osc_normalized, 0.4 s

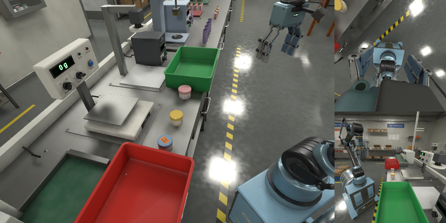R 520 -1 325, -1 -1 -100, -14 -99 1, 96. Camera 138 588 636, 68 -28 -67, -45 -89 -8

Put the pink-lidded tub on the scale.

[0.458, 0.255, -0.283, 0.003, 0.003, -0.230, -0.59]
